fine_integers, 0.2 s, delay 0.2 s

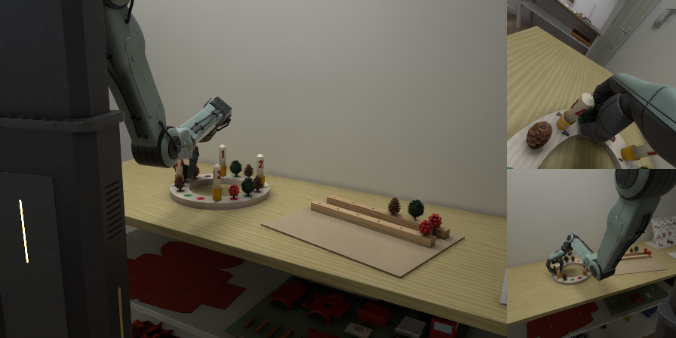R 666 84 62, 5 11 -99, 55 83 12, 35, tips 19 28 149, 31 81 150, 8 82 150, -13 51 68. Base. Camera -813 -559 506, 93 26 -26, 27 -96 1
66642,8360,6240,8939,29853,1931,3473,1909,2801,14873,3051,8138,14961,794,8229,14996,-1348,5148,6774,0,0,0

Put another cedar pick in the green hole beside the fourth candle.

66593,8350,6039,8933,29845,1926,3753,1911,2662,14895,3051,8238,14960,794,8329,14996,-1345,5099,6781,1,0,-2
